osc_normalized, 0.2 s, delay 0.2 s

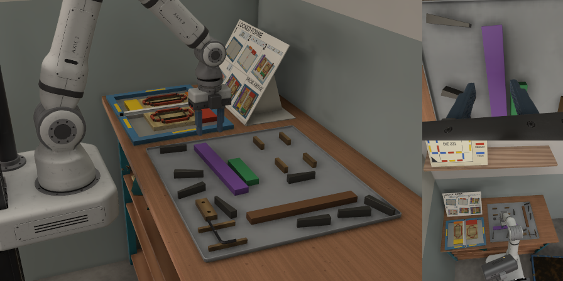R 460 -3 109, -1 1 -100, 100 0 -1, 51. Base. Camera -35 -1199 692, 35 83 -43, 92 -39 -1

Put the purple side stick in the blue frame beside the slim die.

[0.001, -0.006, -0.001, 0.000, 0.000, 0.000, 0.07, 0.000, 0.000, 0.000]
